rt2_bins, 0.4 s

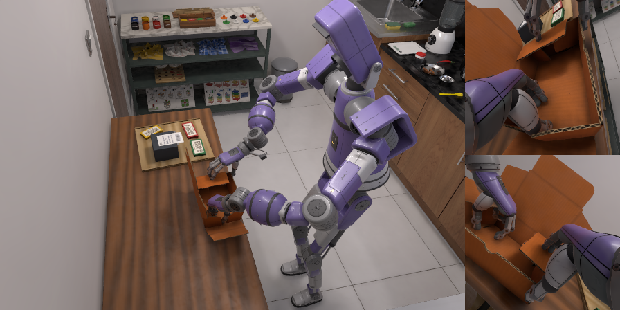R 464 -89 912, 38 10 -92, 89 24 39, 86, tips 16 -4 124, 21 96 125, 3 97 124, -12 98 122. L 507 72 859, 8 1 -100, -55 83 -3, 36, tips 13 -20 124, 23 -72 125, 6 -72 125, -10 -40 66. Base. Camera 668 978 2030, -17 -72 -67, -98 20 2

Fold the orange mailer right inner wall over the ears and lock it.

0 128 129 126 127 129 130 66 128 129 128 129 129 129 128 127 128 128 128 128 128 128 128 128 128 128 165 129 126 128 128 128 128 128 128 128 128 128 128 128 128 128
